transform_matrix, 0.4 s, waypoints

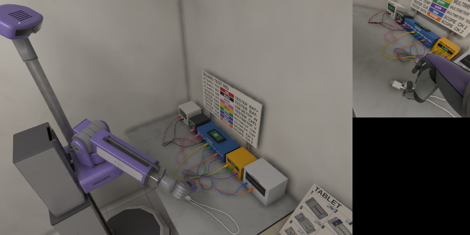R 372 -288 63, -9 27 -96, 93 36 1, 10, tips 17 27 104, 17 68 105, 6 37 87, -9 31 78, -18 32 70. Base. Camera 27 -977 1098, 38 73 -57, 84 -53 -12
matrix: -0.349 0.933 -0.091 0.372 0.892 0.360 0.274 -0.288 0.289 0.014 -0.957 0.063; gripper: 0.010; thumb: 0.017 0.027 0.104; index: 0.017 0.068 0.105; middle: 0.006 0.037 0.087; ring: -0.009 0.031 0.078; little: -0.018 0.032 0.070
base: 0.000 0.000 0.000

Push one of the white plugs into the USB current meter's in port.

matrix: -0.389 0.913 -0.120 0.361 0.874 0.407 0.264 -0.290 0.290 -0.003 -0.957 0.038; gripper: 0.009; ring: -0.009 0.031 0.077; little: -0.018 0.033 0.070
